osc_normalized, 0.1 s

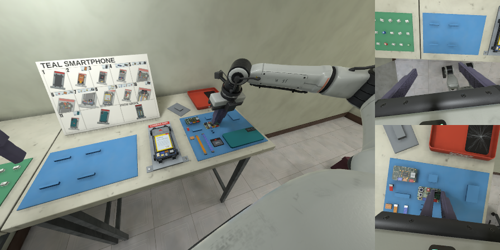R 480 -381 21, 25 -5 -97, -18 -98 0, 19. L 418 249 208, 0 0 -100, 0 -100 0, 128. Head -28 42. Camera 143 -40 407, 65 -35 -67, -48 -88 0

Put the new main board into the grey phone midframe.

[0.000, 0.000, 0.013, 0.000, 0.000, 0.000, 0.71, 0.000, 0.000, 0.000, 0.000, 0.000, 0.000, -1.00, 0.000, 0.000]
